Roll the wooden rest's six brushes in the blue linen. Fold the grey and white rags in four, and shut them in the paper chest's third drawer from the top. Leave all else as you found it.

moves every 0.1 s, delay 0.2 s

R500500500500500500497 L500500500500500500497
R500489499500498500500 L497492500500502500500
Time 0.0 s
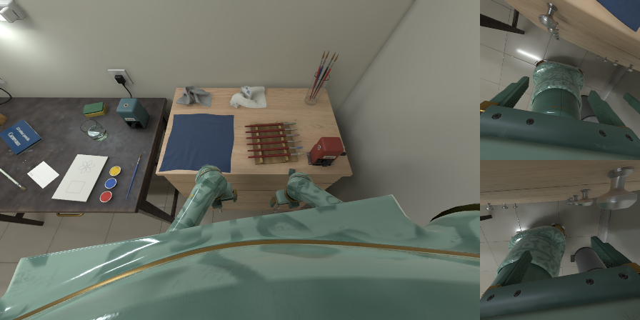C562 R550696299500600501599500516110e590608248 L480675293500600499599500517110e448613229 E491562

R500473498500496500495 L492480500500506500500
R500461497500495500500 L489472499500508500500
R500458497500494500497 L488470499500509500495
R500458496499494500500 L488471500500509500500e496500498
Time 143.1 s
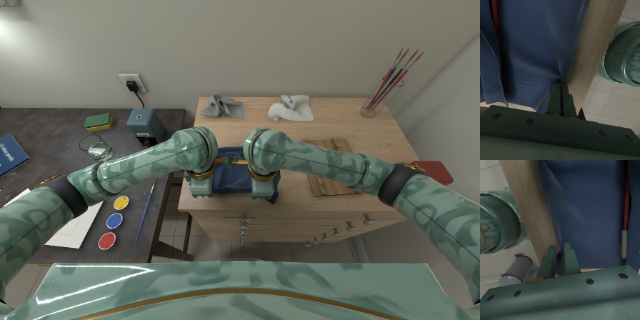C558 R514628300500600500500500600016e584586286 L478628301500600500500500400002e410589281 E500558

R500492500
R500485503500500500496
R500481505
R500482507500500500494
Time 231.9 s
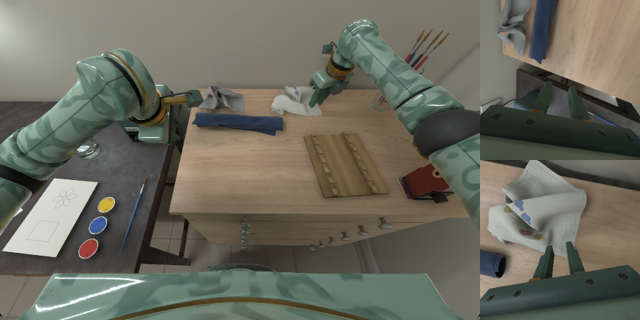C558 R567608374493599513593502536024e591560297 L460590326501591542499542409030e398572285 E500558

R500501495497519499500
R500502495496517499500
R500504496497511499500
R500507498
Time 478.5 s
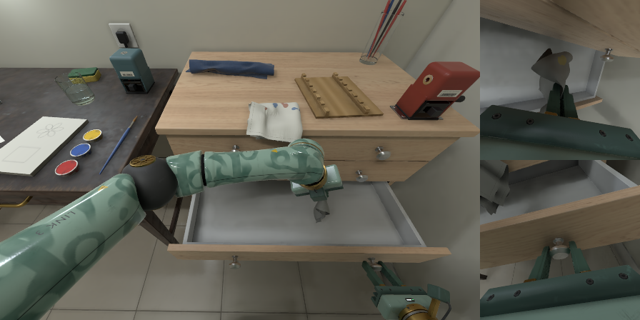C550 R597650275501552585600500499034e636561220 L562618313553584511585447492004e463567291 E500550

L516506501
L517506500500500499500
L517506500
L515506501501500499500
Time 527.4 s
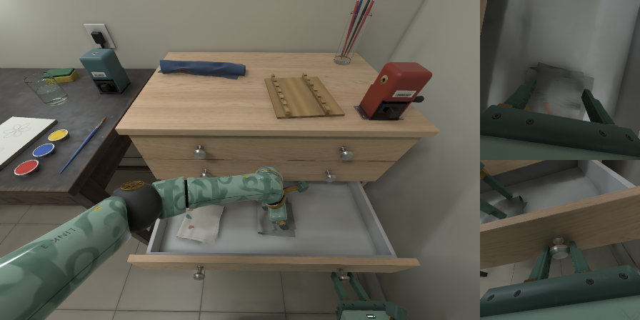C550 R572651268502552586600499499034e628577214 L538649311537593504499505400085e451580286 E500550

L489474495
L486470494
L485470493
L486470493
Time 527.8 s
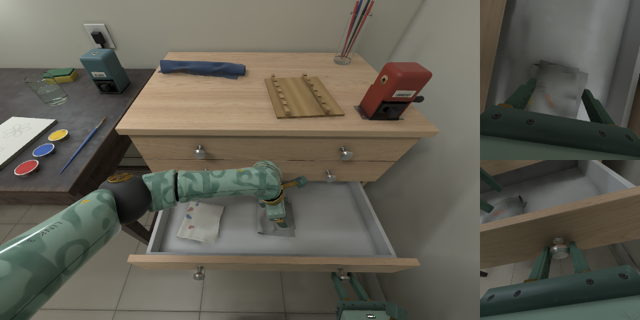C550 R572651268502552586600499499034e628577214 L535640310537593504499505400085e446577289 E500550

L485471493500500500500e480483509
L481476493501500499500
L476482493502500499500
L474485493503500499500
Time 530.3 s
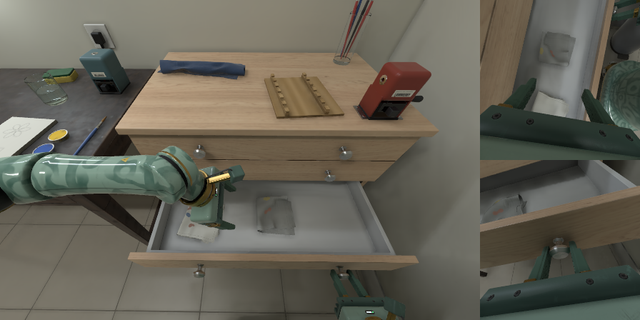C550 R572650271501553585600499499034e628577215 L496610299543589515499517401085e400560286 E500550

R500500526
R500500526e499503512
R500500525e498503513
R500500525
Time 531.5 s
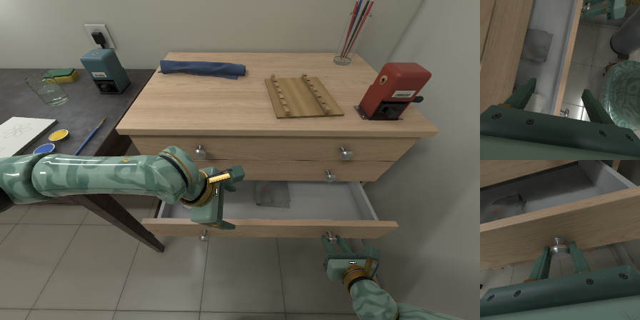C550 R573651295502553585600499499034e627580225 L496610299543589515499517401085e400560286 E500550

R499500525
R499500525e496504513
R499500525e496504514
R499500525
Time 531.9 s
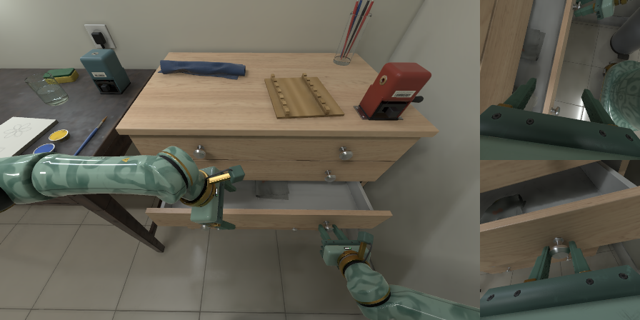C550 R573651304502553585600499499034e625582229 L496610299543589515499517401085e400560286 E500550

R499500525
R499500525
R499500524
R499500524
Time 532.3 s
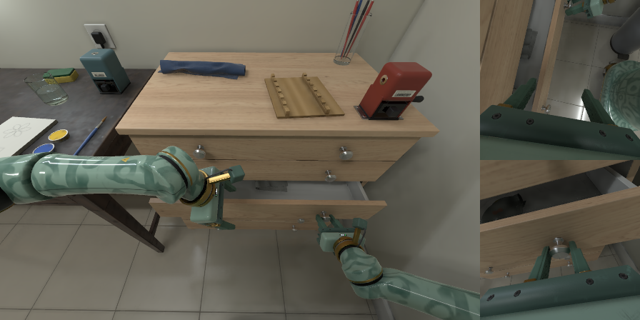C550 R573650312502553585600499499034e624583233 L496610299543589515499517401085e400560286 E500550

R499500520
R499500516
R499500513
R499500513
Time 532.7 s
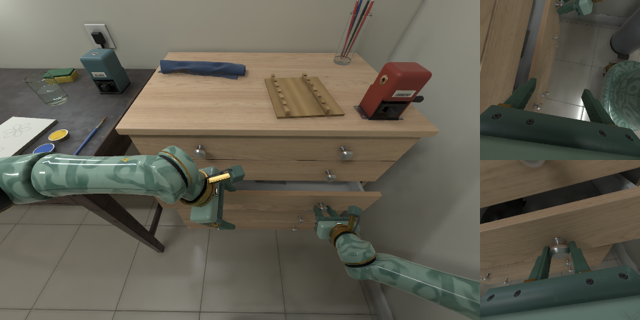C550 R573650320502553585600499499034e622584237 L496610299543589515499517401085e400560286 E500550

R499500514
R499500514
R499500514e496501509
R499500513e496501509
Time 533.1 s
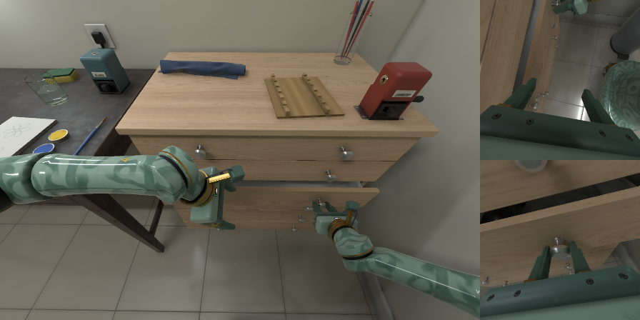C550 R573650324502553585600499499034e622585238 L496610299543589515499517401085e400560286 E500550

R499500513e496502508
R499500513e496502507
R499500510
hold
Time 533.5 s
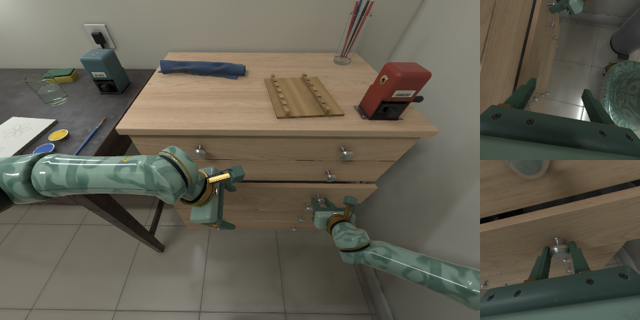C550 R573650327502553585600499499034e621585241 L496610299543589515499517401085e400560286 E500550

hold
hold
R499500505
R499500507
R499500508
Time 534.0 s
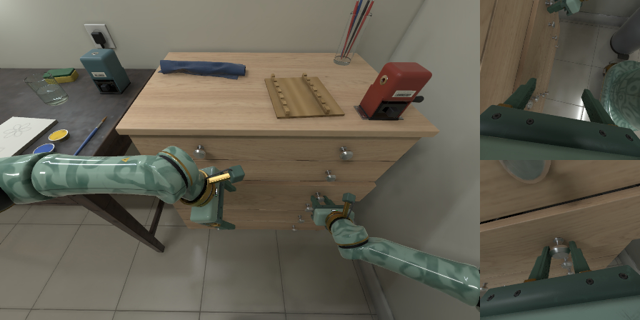C550 R573650329502553585600499499034e620585242 L496610299543589515499517401085e400560286 E500550

R499500507
R499500506
R499500505
R499500504
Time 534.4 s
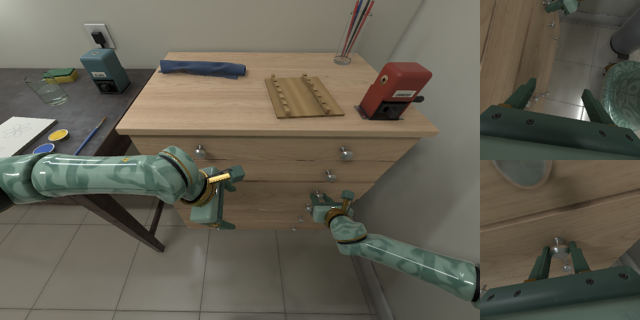C550 R573650332502552585600499499034e619585243 L496610299543589515499517401085e400560285 E500550

R499500503
R499500505
R499500506
R499500506
hold
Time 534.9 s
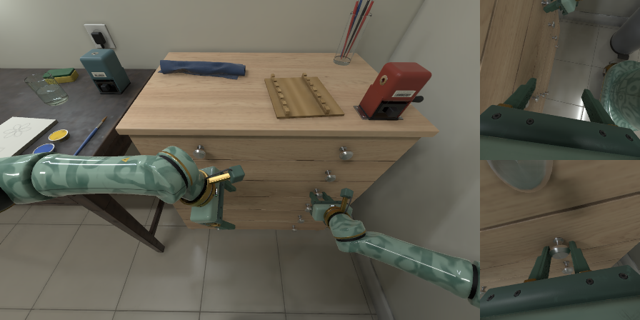C550 R573650333502552585600499499034e619586244 L496610299543589515499517401085e400560286 E500550

hold
R499500505
R499500503
R499500502
hold
R499500502
R499500502500500501510
R499500502500500501506
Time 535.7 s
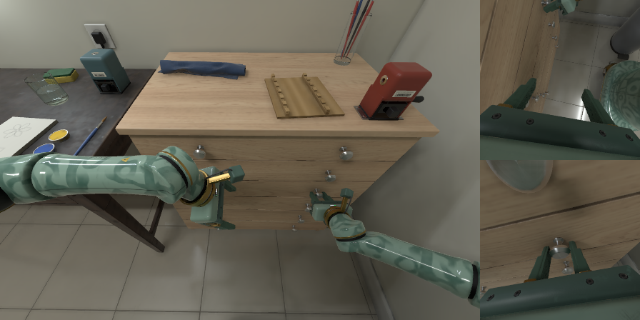C550 R573650333502552585600499499034e619586244 L496610299543589515499517401085e400560286 E500550

hold
hold
R500499499501500500520
hold
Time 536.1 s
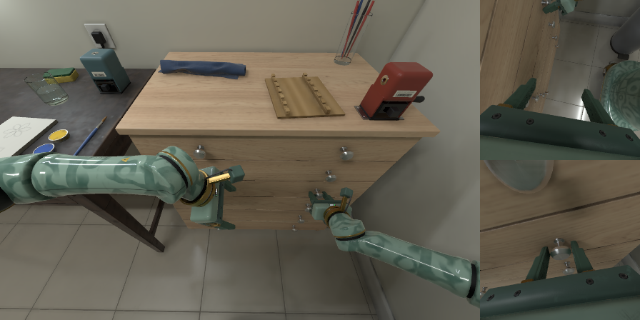C550 R573651333501553585600500499040e619586244 L496610299543589515499517401085e400560285 E500550

hold
hold
R500499499500500500505
R500498493
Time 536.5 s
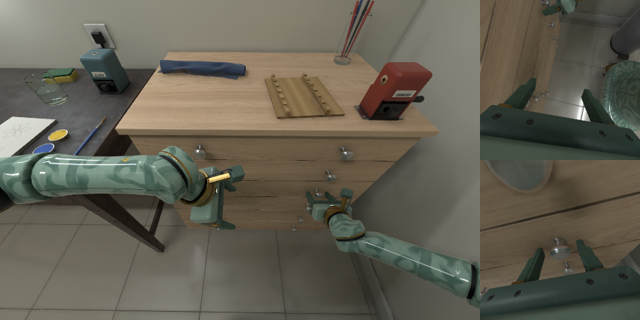C550 R573650333501552585600499499060e619586244 L496610299543589515499517401085e400560285 E500550

R500497486500500500505
R500496483
R500495483500500500505
R499495483
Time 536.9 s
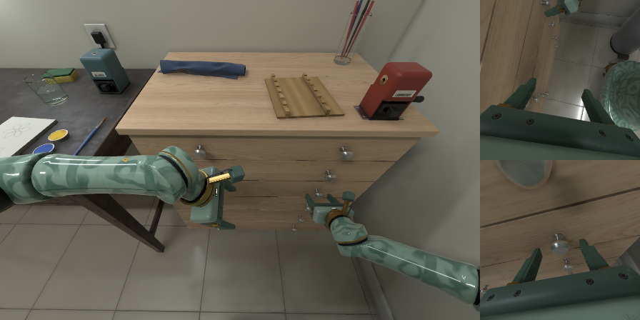C550 R573650330501552585600500499070e620585242 L496610299543589515499517401085e400560285 E500550

R500495482500500499503e507494493
R500492477e509491491
R500488472500500500503e511489487
R500486468e511489485
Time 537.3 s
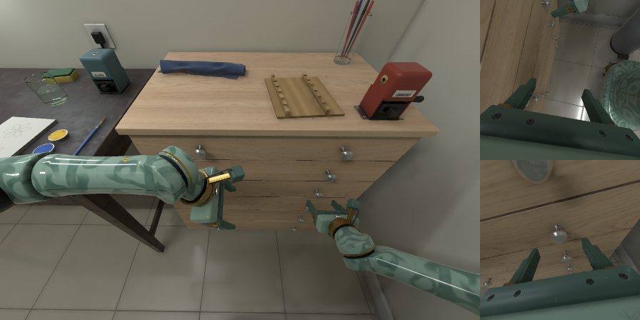C550 R573648322502552585600499499078e622583238 L496610299543589515499517401085e400560285 E500550

R500486468500500500504
R500487469
R500487471
R500492481
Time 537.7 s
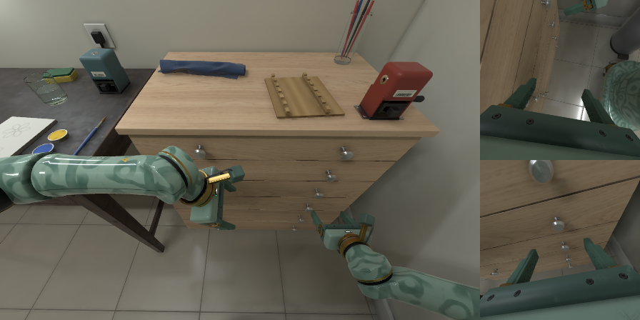C550 R573642309501553585600499499085e627578232 L496610299543589515499517401085e400560285 E500550

hold
hold
R500499500
hold
hold
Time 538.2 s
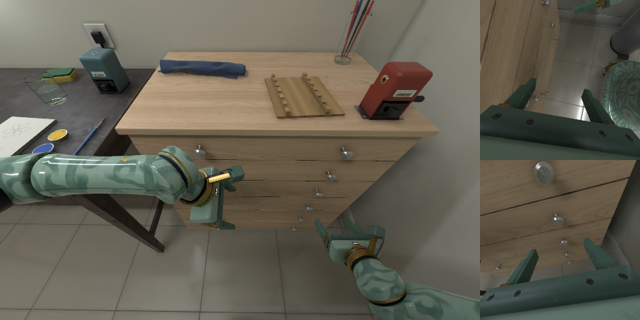C550 R573639303502552585600499499085e629575228 L496610299543589515499517401085e400560285 E500550

hold
hold
hold
hold
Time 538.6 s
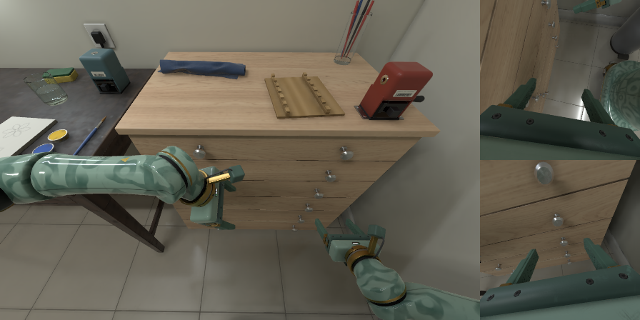C550 R573639303502552585600499499085e629575228 L496610299543589515499517401085e400560285 E500550

hold
hold
hold
hold
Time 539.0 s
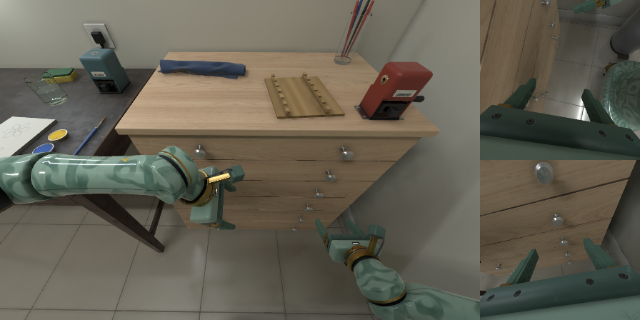C550 R573639303502552585600499499085e629575228 L496610299543589515499517401085e400560285 E500550

done
